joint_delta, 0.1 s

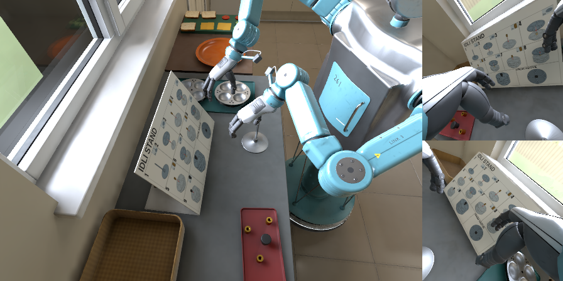R joints -44 139 42 119 61 -39 90, 520 -165 187, -1 16 -99, 100 10 0, 76, tips 15 1 124, 21 92 125, 4 92 125. L joints 83 17 -76 114 40 -105 102, 489 10 186, 5 -16 -99, -97 -26 0, 76, tips 15 -1 124, 24 -92 125, 6 -92 125. Torso joints 268. Base. Camera 705 494 810, -12 -59 -80, -97 25 -3

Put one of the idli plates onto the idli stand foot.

R500499500500500501499501t500500500i500500500m500500500 L501499500499501499499501t500500500i500500500m500500500 B482445500
